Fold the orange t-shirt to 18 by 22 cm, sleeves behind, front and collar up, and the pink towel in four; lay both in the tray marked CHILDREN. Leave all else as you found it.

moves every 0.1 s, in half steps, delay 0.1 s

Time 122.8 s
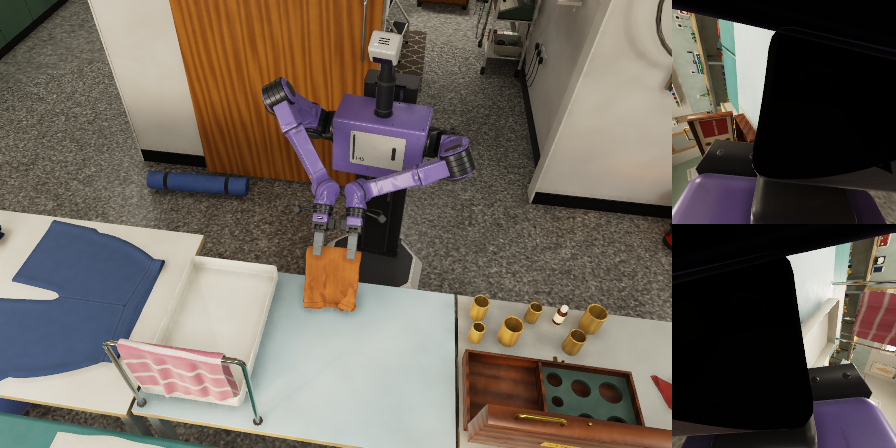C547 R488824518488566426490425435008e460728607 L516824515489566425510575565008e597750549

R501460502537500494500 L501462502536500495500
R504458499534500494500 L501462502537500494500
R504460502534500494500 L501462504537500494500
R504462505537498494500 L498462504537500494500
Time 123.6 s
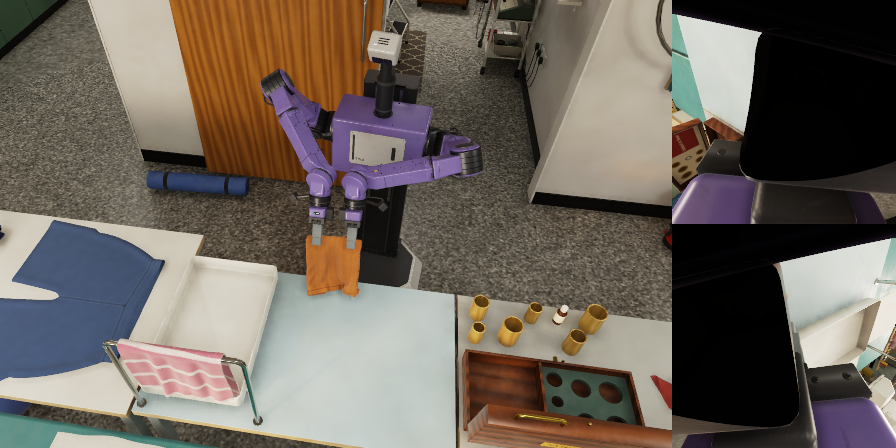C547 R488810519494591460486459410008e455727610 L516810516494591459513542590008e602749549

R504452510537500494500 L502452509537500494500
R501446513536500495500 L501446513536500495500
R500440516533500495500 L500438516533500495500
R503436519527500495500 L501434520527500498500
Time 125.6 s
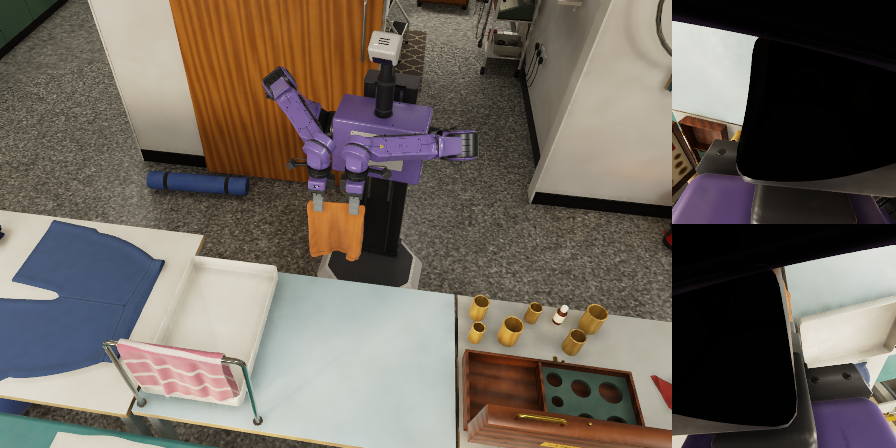C547 R490782529498599488485488402008e458725612 L517782525498599488515512598008e597740556

hold
hold
hold
hold
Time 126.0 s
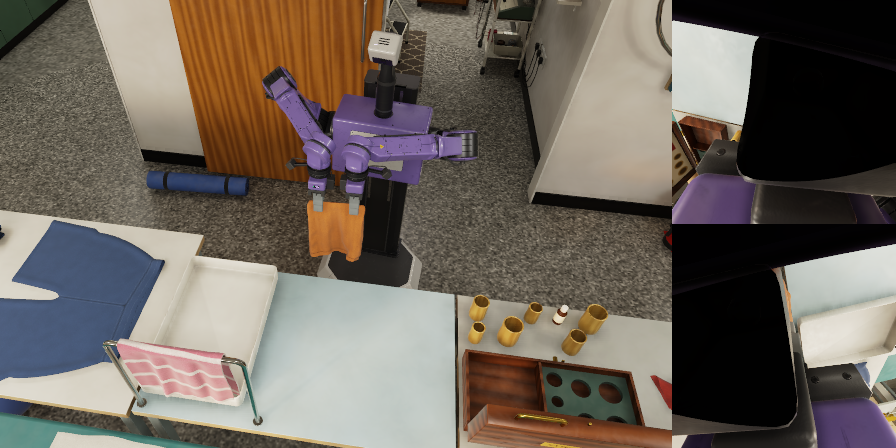C547 R490782529498599488485488402008e458725612 L517782525498599488515512598008e597740556

hold
hold
R500496500 L501496502
R500486500e494490500 L501488502e500490497
R500472500e494476500 L500472500e500476497
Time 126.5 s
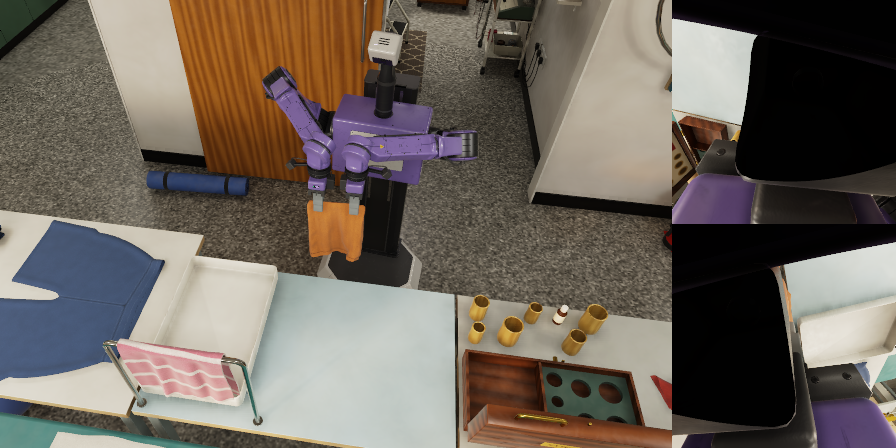C547 R490782529498599488485488402008e458725612 L517782525498599488515512598008e598740556

R500456500e496458498 L500456500e499458498
R500442503e500448500 L500442500e498446501
R501436502e501444502 L500434503e498440504
R501436502e501444502 L500436503e497442503
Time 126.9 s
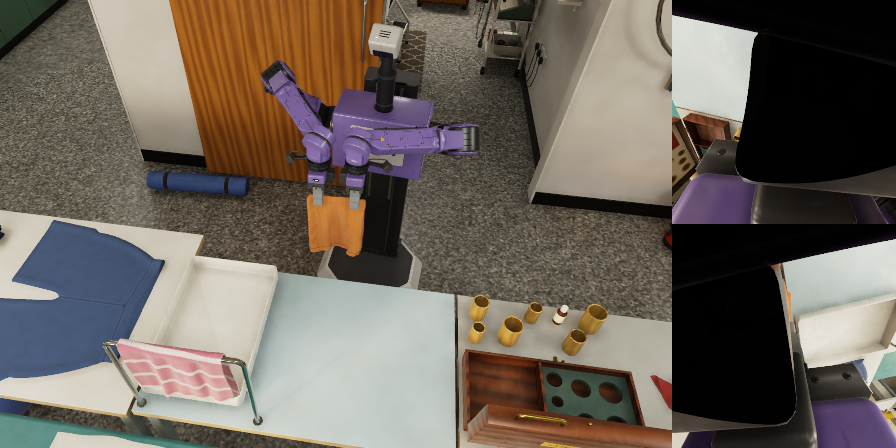C547 R490774529498599488485488402008e457720612 L517774525499599488515512598008e597734556

R500442500e501446502 L500440500e498444501
R500446500e501446502 L500446500e500446500
R500448500e500446500 L500448500e500448500
R500446500e500446500 L500448500e500448500
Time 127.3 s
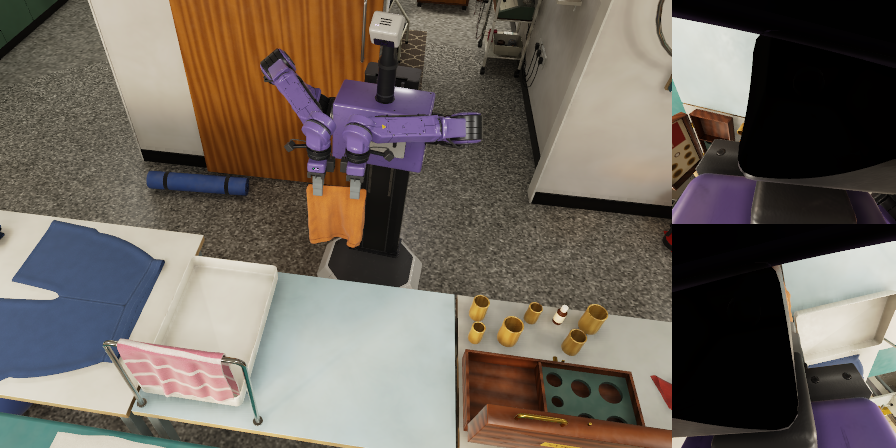C547 R490763529498599488485488402008e458708612 L517763525499599488515512598008e597722556

R500446500e500446500 L500446500e500448500
R500446500e500446500 L500446500e500446500
R500448500e500446500 L501448502e500446500
R500454500e497448500 L501454502e502448499
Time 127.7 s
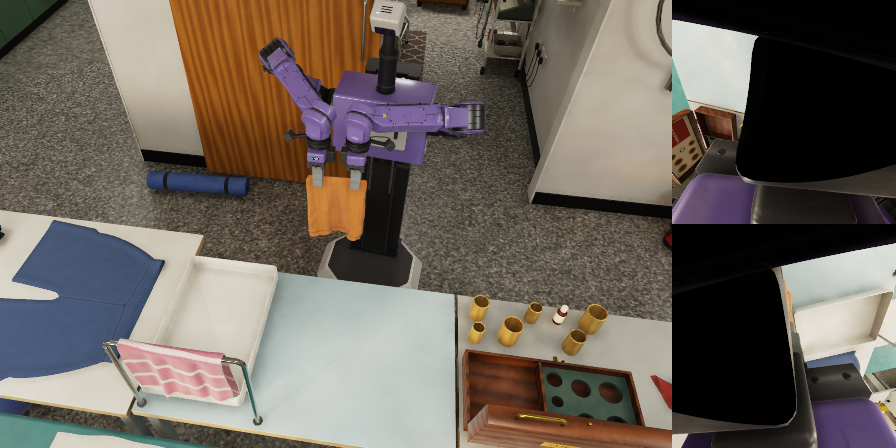C547 R490754529498599488485488402008e458699612 L517754525498599488515512598008e597713556

R500466500e496454498 L500464500e503458495
R501480502e496472498 L500480500e502474496
Re497488500
hold
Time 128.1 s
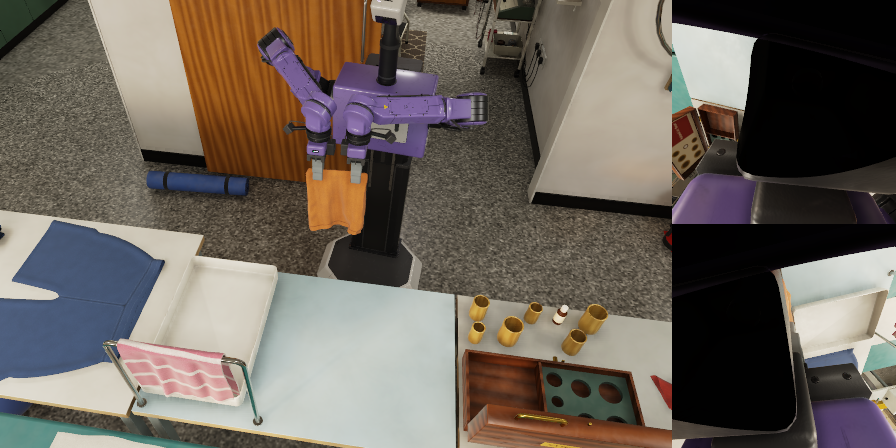C547 R490749529498599488485488402008e457693612 L517749525498599488514512598008e598708555

hold
hold
hold
B501500499
B503500493
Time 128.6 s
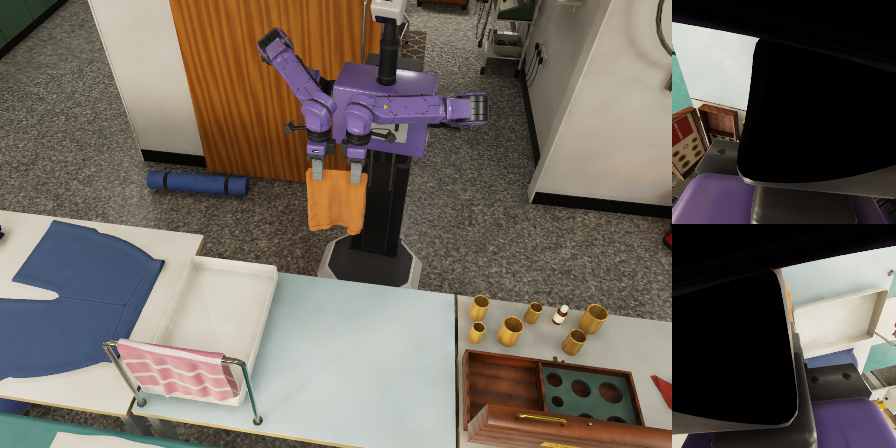C547 R490749529498599488485488402008e457693612 L517749525498599488515512598008e598708555

R499500498 B507500483
B511500472
R493502498 B516499463
L494502500 B520499454
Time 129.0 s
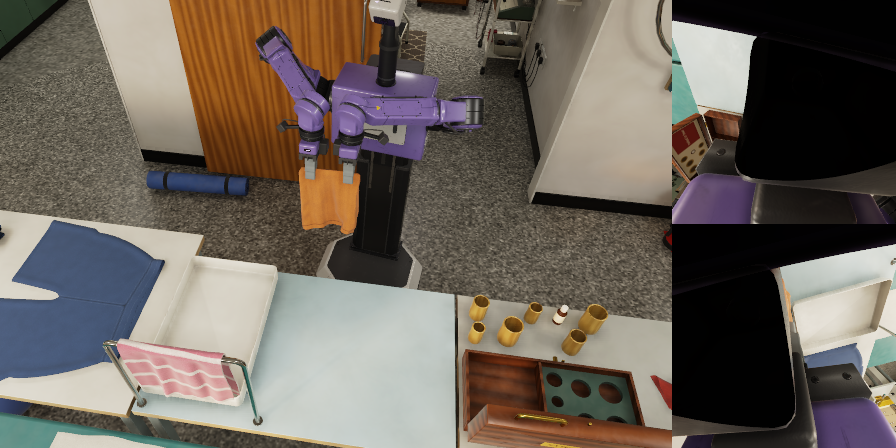C547 R483749529497599488480488403008e455693613 L510749524498599488520513597008e593708551

B524499446
B526499439
R498500501 L497500500 B529498431
B532498425
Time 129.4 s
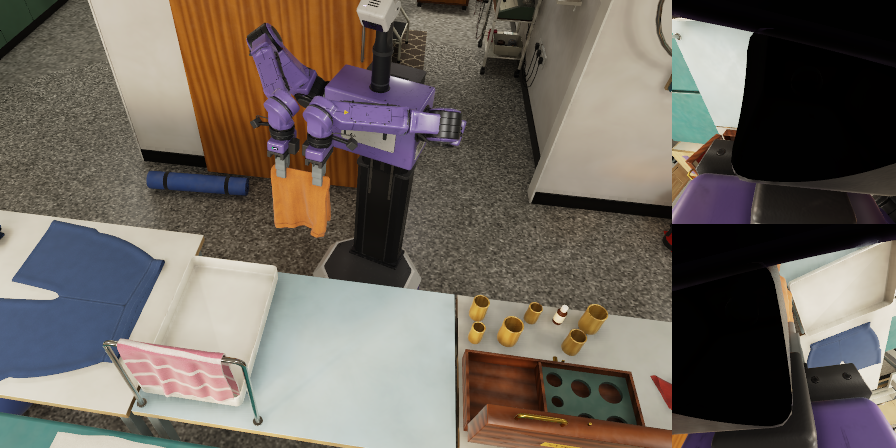C547 R458749533495599489462488408008e446693622 L483749523495599489538512592008e568708532

B534498422
R496500501 B535497419
B536497416
L500498503500502500500 B536497416
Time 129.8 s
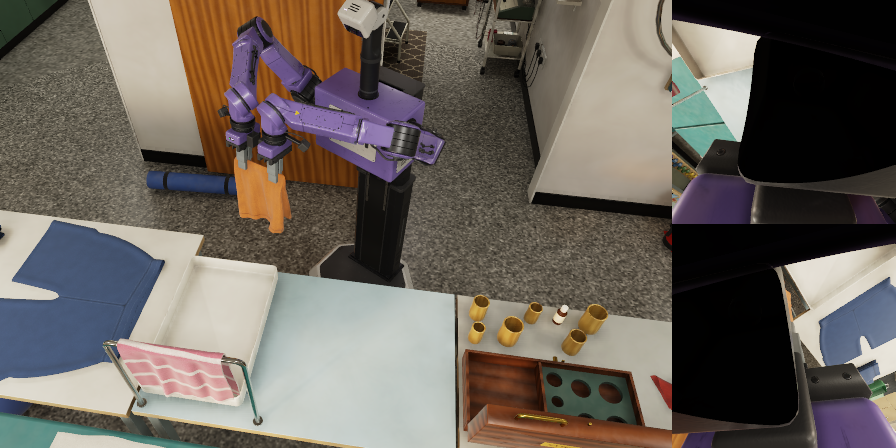C547 R428750544493599491441488420008e438693633 L451750528493599490559512580008e536708517

B535497418
B534497418
B533497422
B532497427
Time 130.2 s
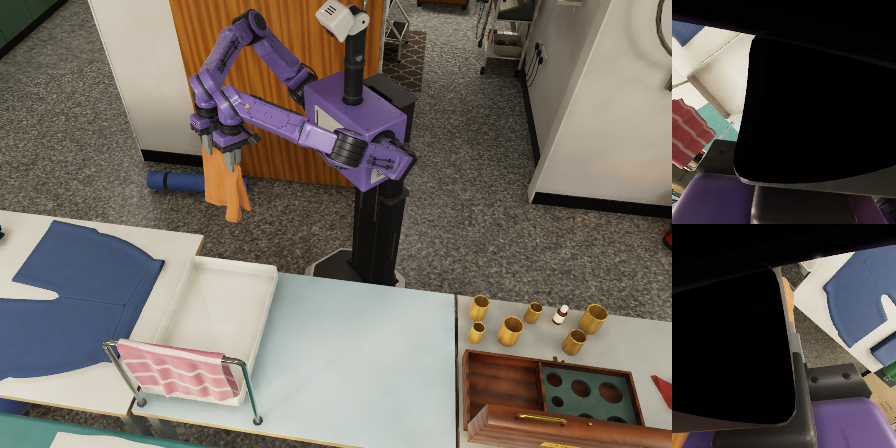C547 R402749562491599493424488436008e433693646 L420749541491599492576512563008e501708510

B530498434
B526498441
B523498447
L504498499 B519499454
